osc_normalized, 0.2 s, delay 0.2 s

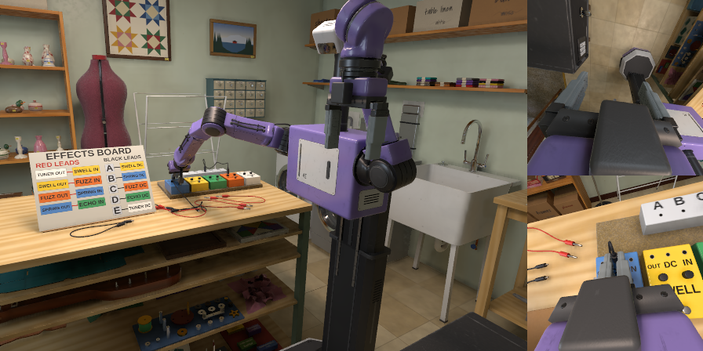R 355 -800 949, 0 -78 -62, -100 1 -1, 11. L 383 398 1302, 0 0 -100, 0 -100 0, 94. Base. Camera 848 855 1413, -50 -82 -26, -86 51 3

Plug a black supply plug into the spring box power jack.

[0.008, 0.008, 0.044, -0.004, 0.000, -0.032, 1.00, 0.000, 0.000, 0.000, 0.000, 0.000, 0.000, -1.00, 0.000, 0.000, 0.002]
